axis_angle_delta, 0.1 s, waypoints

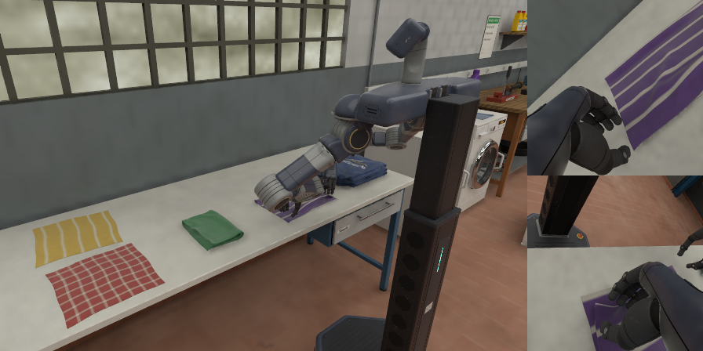R 458 -163 846, 5 -1 -100, -68 74 -4, 30, tips 15 24 124, 21 69 125, 4 69 125, -13 70 121, -27 72 109. L 408 153 855, 20 -1 -98, -98 7 -20, 30, tips 15 -24 124, 21 -70 125, 4 -70 125, -12 -70 122, -28 -72 109. Base. Camera -591 1082 1611, 72 -57 -40, -62 -79 0

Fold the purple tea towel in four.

right position: 0.8 -0.6 7.0; rotation: 0.06 0.01 -1.00 17.3; gripper: 4.0; thumb: 0.0 -0.5 0.0; index: 0.0 0.6 0.0; middle: 0.0 0.5 0.0; ring: 0.0 0.5 0.0; little: 0.0 0.5 0.0
left position: 1.2 1.6 7.0; rotation: 0.11 0.47 -0.88 14.9; gripper: 4.0; thumb: 0.0 0.5 0.0; index: 0.0 -0.5 0.0; middle: 0.0 -0.5 0.0; ring: 0.0 -0.5 0.0; little: 0.1 -0.5 0.0
base: 0.0 0.0 0.0
